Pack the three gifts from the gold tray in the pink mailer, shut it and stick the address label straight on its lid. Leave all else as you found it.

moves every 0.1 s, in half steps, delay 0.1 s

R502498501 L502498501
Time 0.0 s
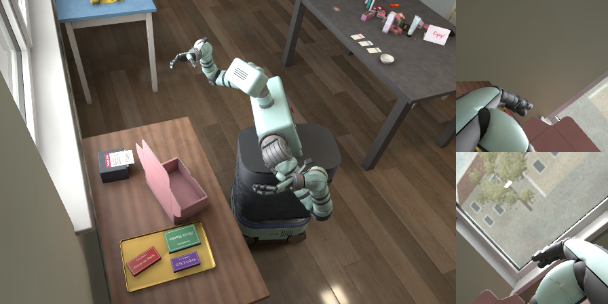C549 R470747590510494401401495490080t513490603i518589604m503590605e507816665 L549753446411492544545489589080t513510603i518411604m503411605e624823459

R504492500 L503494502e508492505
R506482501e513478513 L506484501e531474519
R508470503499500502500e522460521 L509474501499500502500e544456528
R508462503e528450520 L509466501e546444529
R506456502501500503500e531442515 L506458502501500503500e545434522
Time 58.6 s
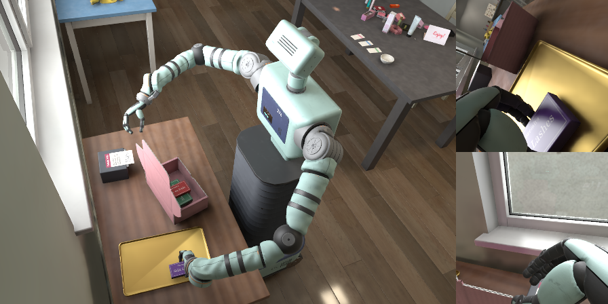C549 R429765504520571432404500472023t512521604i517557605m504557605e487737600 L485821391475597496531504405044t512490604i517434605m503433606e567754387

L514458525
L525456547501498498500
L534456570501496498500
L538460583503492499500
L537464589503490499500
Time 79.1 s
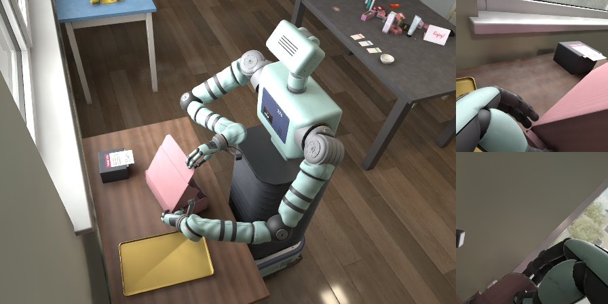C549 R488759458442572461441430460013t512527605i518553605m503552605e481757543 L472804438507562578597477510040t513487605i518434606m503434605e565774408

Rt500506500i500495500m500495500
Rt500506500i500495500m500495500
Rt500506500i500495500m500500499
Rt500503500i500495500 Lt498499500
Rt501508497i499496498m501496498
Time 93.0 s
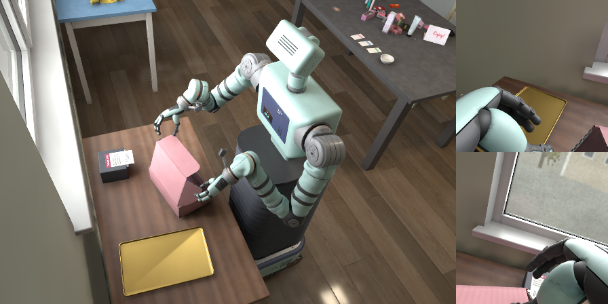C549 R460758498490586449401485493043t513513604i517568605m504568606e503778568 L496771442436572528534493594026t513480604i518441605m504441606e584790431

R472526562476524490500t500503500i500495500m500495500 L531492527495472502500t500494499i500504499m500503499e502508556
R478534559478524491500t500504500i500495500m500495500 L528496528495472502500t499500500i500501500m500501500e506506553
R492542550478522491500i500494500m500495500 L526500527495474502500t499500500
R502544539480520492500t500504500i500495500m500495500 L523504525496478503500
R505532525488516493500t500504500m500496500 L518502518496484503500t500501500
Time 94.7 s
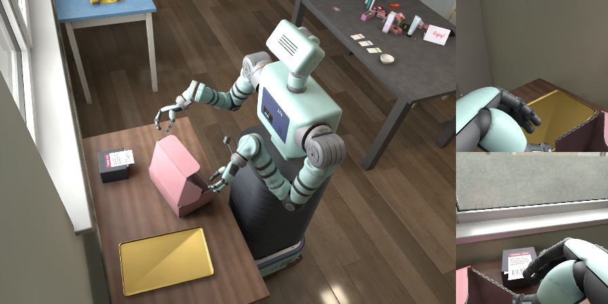C549 R454771515483570431403500523022t513522604i517557605m504557605e528786581 L506771450429571502503500600023t512479604i518443605m504443605e586792450

R501496498 L501496498
R498496495 L496496495 B497498502
R495498493500502500500 L491496491500502500500 B494496504
R496496495 L490496493 B492495505
R493496496500502500500 L487496491500502500500 B490494506
R489496492500504500500 L483498486500502500500 B489493507
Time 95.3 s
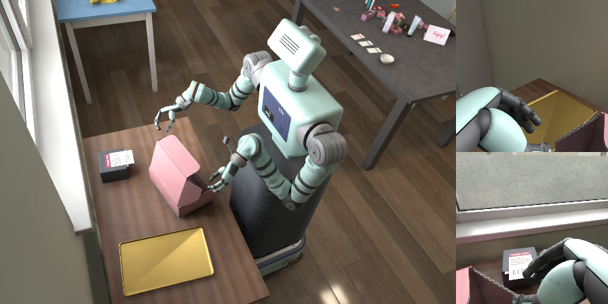C549 R454771515484570431403500523022t513522604i517557605m504557605e527786581 L505771450430571502502500600023t512479604i518443605m504443605e587791451

R488496489 L482498483500504500500e485498478 B489493507
R488498489500502500500 L481498485e486498476 B489493507
R490498490500502500500 L484498487499502502500e486498483 B489493507
R492496493499502502500 L488496489499502502500e491498488 B491495506
R496496495 L493496492e493498492 B494496504
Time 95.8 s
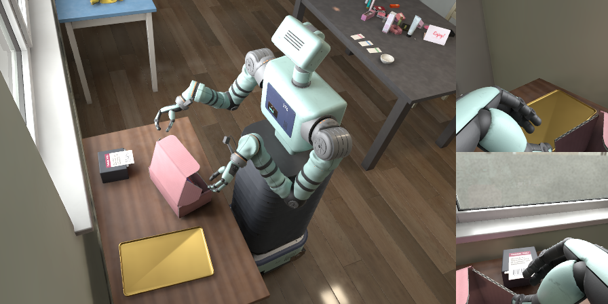C549 R454771515484570431403500523022t513522604i517557605m504557605e526786582 L506771450430571501502501600023t512479604i518443605m504443605e588791453

R499496495500502500500 L497498494 B497498502
hold
hold
hold
hold
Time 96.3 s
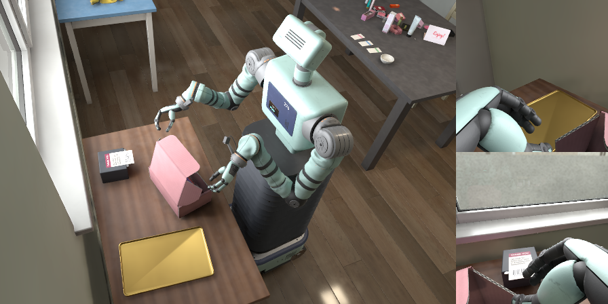C549 R454771515483570431403500523022t513522604i517557605m504557605e526786582 L505772450429571501502500600023t512479604i518443605m504443605e589791453

hold
hold
hold
hold
R500500496 L495500497
R499504490500502500500 L488504497
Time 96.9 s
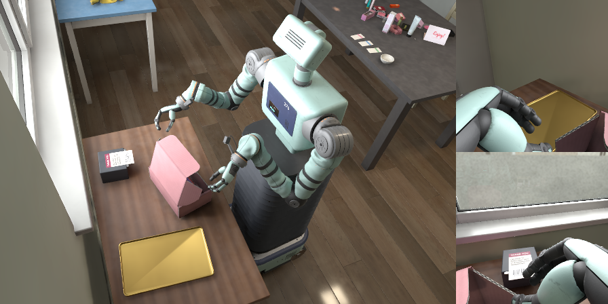C549 R454771515483570430403500523022t513522604i517557605m504557605e526786582 L506771450429571501502500600023t512479604i518443605m504443605e589791453

R496510484500506500500 L477510496
R493514477502506501500 L467514493
R490518473503506499500 L464516491
R490520473 L466520494e482494480
R495522474500502500500 L470522499e486494480
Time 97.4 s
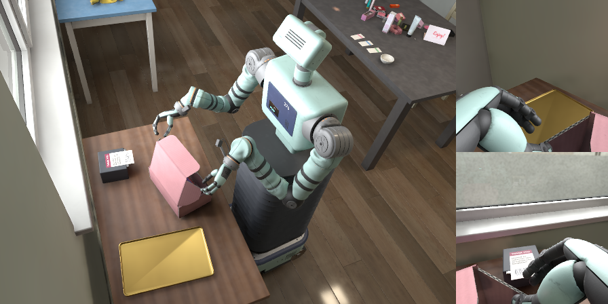C549 R452775510481571432404500527022t513522604i517557605m504557605e526787577 L498775448429571501502501600023t512479604i518443605m504443605e585789451

R495522476t500503500i500497500m500497500 L477522500t500498500i500503500m500503500e490494485
R497514482t500505500i500494500m500495500 L484514500t500496500i500505500m500505500
R500506488m500494500 L491508499i500506500m500506500
R500502496t500504500i500494500m500494500 Lt500496501i500506500m500506500
Rt500504500i500494500m500494500 L502498501i500506500m500506500
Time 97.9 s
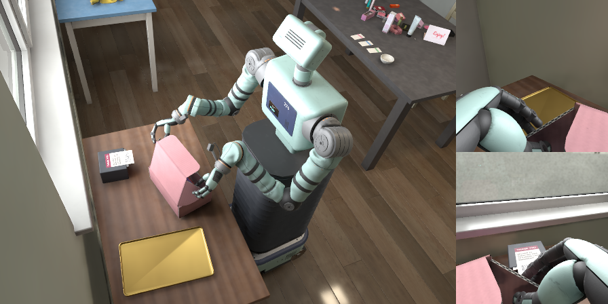C549 R450780505480571432404500528014t513526604i517552606m504553606e526788574 L491781448429571501502501600016t513476604i518447606m504447606e582788448

Rt500504500i500494500m500494500 Lt500496500i500506500m500506500
R504496500t500504500i500493500m500494500 Lt500494500i500506500m500506500
Rt500504500m500494499 Lt500494500i500506500m500506500
Rt500505500m500499499 Lt500494499m500501499
Rt500504499i500496499m500498499 Li500503499m500502499
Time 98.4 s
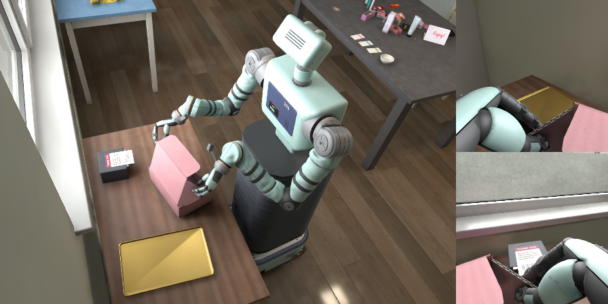C549 R450781505480571432404500528002t513530605i517544606m504545606e526788574 L491781448429571501502501600002t513470605i518456606m504455606e582788448

Rt501510496i500493497m500496498 Lt501490496i499506497m500504497
Rt502515493i499489495m500493496 Lt502485494i499510496m500507497
Rt502516493 Lt502484493i499510495m500507496
Rt502516494i499490496m501493497 Lt502484494
R499494497 L501496498m501507497
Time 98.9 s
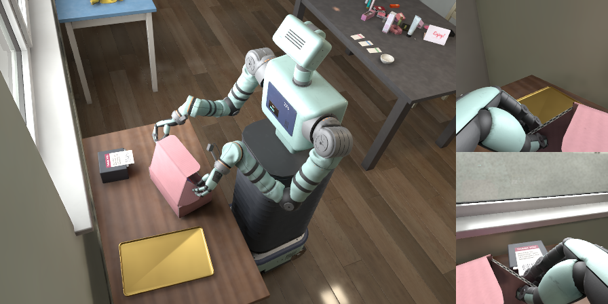C549 R450781505480571432404500528000t513532604i517542605m503544605e526788574 L491781448429571501502501600000t512468604i518458605m503456605e582788448

R496492495 L495492497i498509496
R493488489500502500500 L489488496502498501500
R492484482500504500500 L481484496502496501500
R497484477500506500500 L478486501500492500500
R507488476500508500500 L480488511500492500500
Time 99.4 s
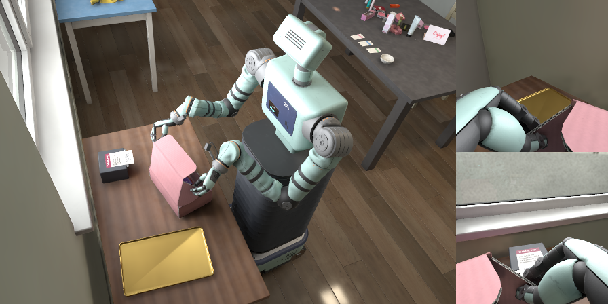C549 R448779502479571433405500530000t513532604i519542606m504543605e524788571 L488779448429571501501500600000t513468604i517457605m504457605e579787449

R518494481500508500500i498488495m500495498e503502483 L490492522499494502500e478494515
R530500488e509504501 L501500531499494502500i500512495m500503498e486496504
R536508498499502502500e522506510 L511510532e500500504
R538516506t498516493i494486494m499499499e530508520 L521516531e515506506
R538524511e532508528 L527522530t497486494e526512511
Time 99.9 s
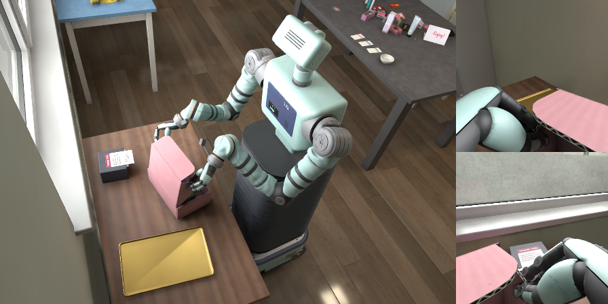C549 R452779499475571434407500536000t517531605i523544606m504541605e526789568 L486779452429571495493501600000t516467604i516453606m504457605e575786453

R536528514498496499500e531506534 L528528528503504499500e533514510
R533532515499494497500m500497499e530502540 L527534525503506499500
R530536513501492498500 L525538521
R528538512 L522542518503506499500
R523544511501494498500 L518546517503506499500t495486494m500502499
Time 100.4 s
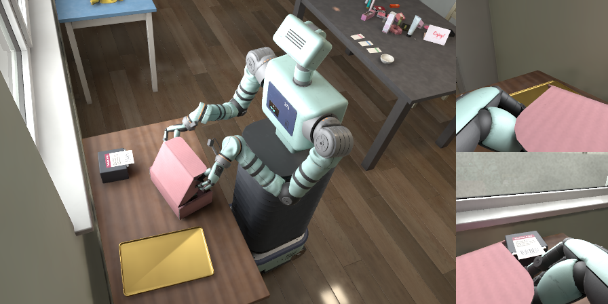C549 R460787504475570433406500535000t517529605i524543606m503538603e535790577 L494787458429570495494501600000t515467604i517452607m504458604e583789454

R518544508 L514548515502506497500
R516542505 L509544512
R511530502t500520493i492485493 L505530507
R506512497 L500512504
R500490493 L494492499
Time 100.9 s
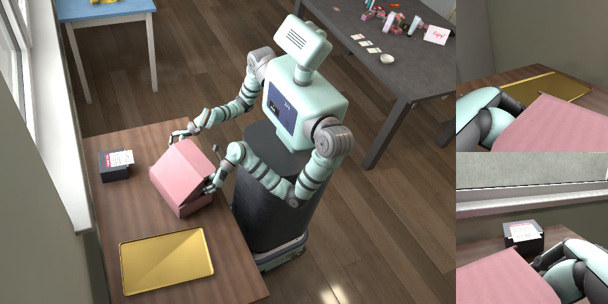C549 R464797507475570433406499534000t515528605i524545606m503538603e542790583 L498797461428570497497501600001t513469604i517453607m504458604e590791452

R493472492e475498492 L489474496e482496499
R488462488e470500485 L485464494i499516493m500501500
R486460487501498498500t500518494m501498499e472500477 L482462492503500499500
R491466488t500508497i497492497m500499499e478500478 L486468492t499493498i502508498
R496476491500500500500t500499500i500501500m500499500e484500484 L492478493500500500500t501500500i503500500m500501499
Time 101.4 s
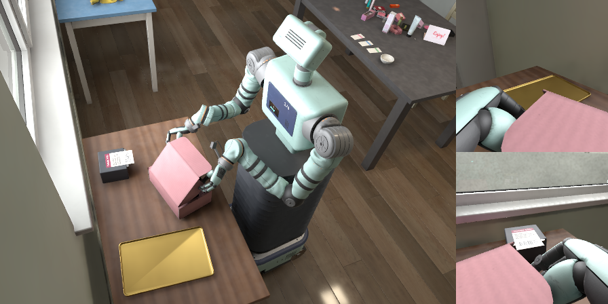C549 R462790505476571434406500534000t516530605i521545606m503539604e537790580 L495790460429570497496500600000t512469604i513454606m503457605e585790453

R499484495m500501500 L498488496t501501500i503499500m500500499
Rt499498500i501501500m500502500 L500494500t499502500i501498500m500498500
Rt499498500i501501500m500503500 Lt499503500i500498500m500497500
Rt499496500i501502499m499504500 Lt499504500i500497500m500496500
Rt499494500i500509499m499512501 Lt499506500i500493498m500491500
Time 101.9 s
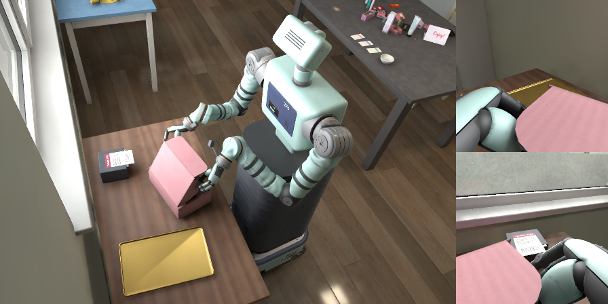C549 R460787504476571434406500534005t516527605i522549607m503541604e535790577 L494787459429571497496500600006t514471604i517449607m503456604e584789454

Rt498496500i497508498m500511502 Lt499504500i501494498m500492501
Rt498500500m501509501 Lt500502500i501496498m500494501
Ri497500500 Li501500499
R504498500 Li500502500
R507500504i499498500 L507498504m500499500
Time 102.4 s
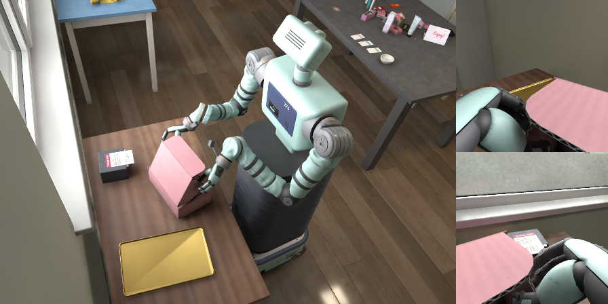C549 R460787504476571434406500534019t514524605i519557605m503553605e535790577 L494787459429571497496500600018t513476604i518443605m503447605e584789454

R512500507i499498500 L514502508i500503501
R521502515t499500500 L522504513
R525502524i499500500m500501501 L532502516i500503500
R522496534 L541498510
R511486541502498501500t500497500i500502500m500503501 L541494496500502500500t500501500i500501499m500499500
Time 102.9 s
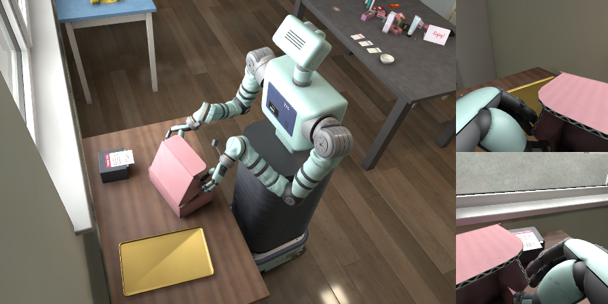C549 R464788507476571434406500534017t513524605i518555606m504554605e539790581 L498788461429571497496500600017t513476604i518445606m503446605e588790456

R493468540507492504500i501503500m500502500e480486539 L534500478503510499500i500499500e534502462
R481448533511486504500e453480533 L520506465504518498500t500502500i500497500m500498500e530498437
R480430518517482507500t500497500i500504500m500503500e433478519 L502512462505526499500
R484420504522478510500t500498500i500502500m500502500e421476505 L486518464505532499500t500502500i500497500m500497500
R494420487523476511500t500495500i500504500m500505500e415476487 L477516464506534497500m500498500e508478414
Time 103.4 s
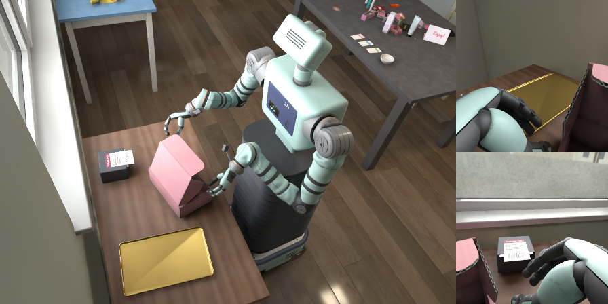C549 R462778517479575437403494524024t513521605i518558605m504557606e532786589 L504790456430571508509498600020t513477604i518444605m503444605e596790443

R504424470522474510500t500498500i500501500m500502500 L475512464506534497500t500502500i500498500m500498500e504470414
R517436452522474510500t500495500i500505500m500505500 L473508463505534499500
R526450436523474511500t500498500i500501500m500501500 L471508462505536499500t500502500i500498500m500498500
R531464428523476511500t500494500i500506500m500506500 L470508464508536498500t500502500
R534474422522476510500t500499500i500501500m500501500 L470506464508536498500t500503500i500498500m500498500
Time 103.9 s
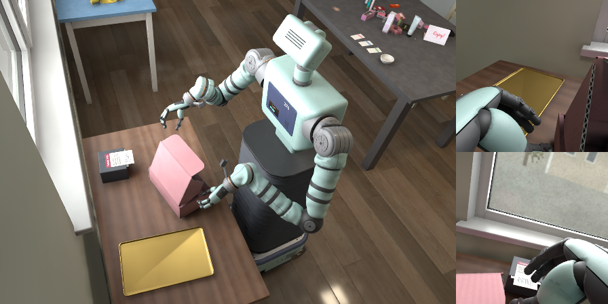C549 R464760507485586451402481498033t512516605i518563606m503563606e511780580 L497794447439572534541492591025t513480604i518442605m503441605e597781419

R536482422522474510500t500494500i500506500m500506500 L469506466506536497500t500502500
R536488422522474510500t500498500i500501500m500501500 L468506467506534497500t500502500i500498500m500498500
R536492422522474510500t500493500i500506500m500506500 L468504467505534499500e474434441
R536496422522474510500t500498500i500501500m500501500 L466504466505536499500t500502500i500498500m500498500e467430446
R536498422522476510500t500494500i500507500m500506500 L466506471506536497500t500502500i500498500
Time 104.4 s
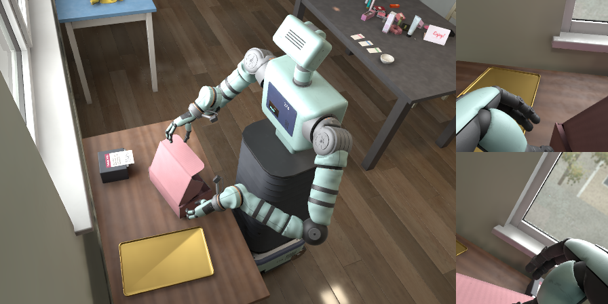C549 R473757486485593468408475470044t512511605i518567606m503568606e501775559 L488797438456570556568485572031t512482604i518439605m503439605e592765401

R536498422520476509500t501498500i500503500m500503500e479470437 L466506475506536497500t500503500i500498500m500498500
R534500425520476509500t501494500i500506500m500506500e480466442 L467506490506536497500
R530500432518478508500m500504499e487470446 L466506506506534497500t500502500i500498500m500498500
R524500451511486504500e490474462 L470508520505534499500
R516500472506492501500e485478482 L473508531505534499500t500502500i500498500m500498500
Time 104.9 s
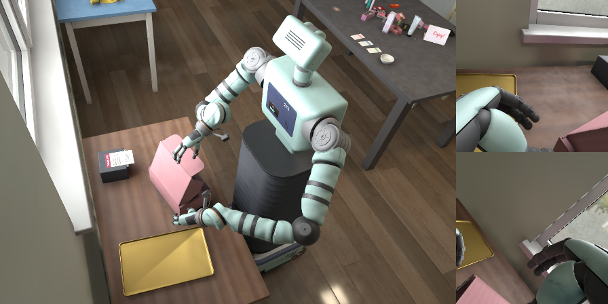C549 R482758464481597484420475445058t513504605i518575606m503575606e497768541 L479799434480567572587479544036t512485604i518436605m503436605e579749394

R508496491 L478508538505532499500
R502496501 L485506538505530499500
L495504529503522499500
L501500519502514501500
L503498511
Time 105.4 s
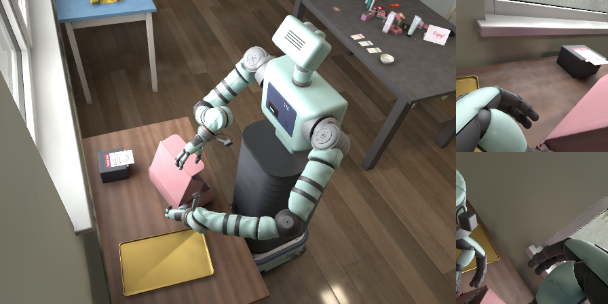C549 R484758460481597486422476442060t513503605i518576606m503576605e496765538 L475802442501563578596477517040t512487604i518435605m503434605e568752401

hold
hold
hold
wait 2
R500496504 L501496503
hold
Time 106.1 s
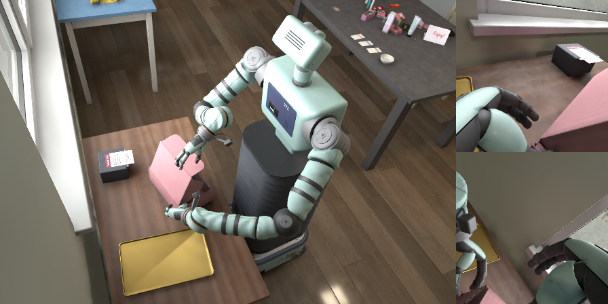C549 R484758461481597486422476442060t513503605i518576606m503576605e496765538 L475802443503563578596477514040t512487604i518435605m503434605e567753401

hold
R502498504
R502502504 L503498506
R502508504 L506500510
R503520506502500497500 L509506512
R507532508503498495500t500499500 L511508513
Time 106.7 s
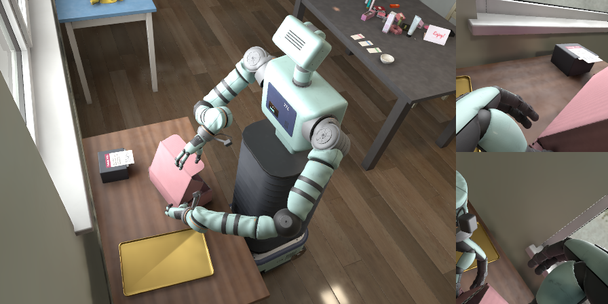C549 R484759461481597486422476442060t513503605i518576606m503576605e496765540 L475802444503563578596477514040t512487604i518435605m503434605e567753401

R511540509503498495500t500505500i500497500m500498500 L507508511
R514544513503500495500t500499499i500501499m500501500 L503506506
R517544515e505512524 L502504504
R517542515502500497500i500502500 L502502504
R512530512t500497500 Lt497499500
